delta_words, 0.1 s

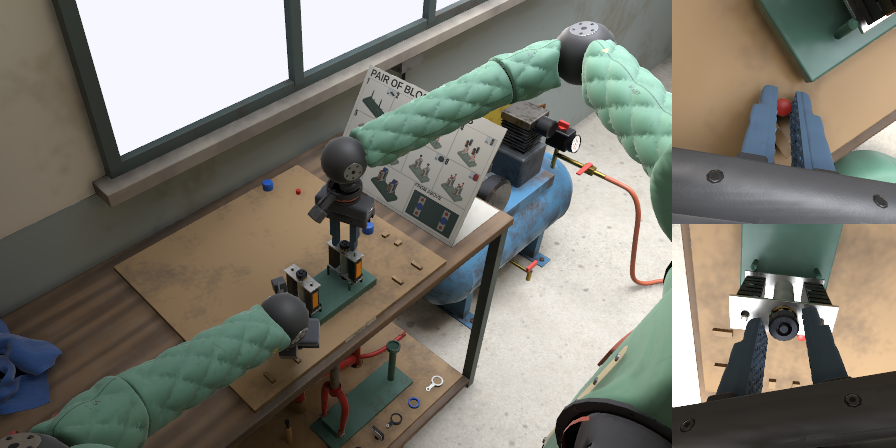R 9 908 966, 0 100 0, -91 0 42, 28. L -94 1021 791, 1 89 45, 100 0 -3, 12. Camera 1050, -1 66 75, 100 1 0

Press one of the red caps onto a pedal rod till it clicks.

R right 0 ccw 27 L right 0 tipaway 0 close 12
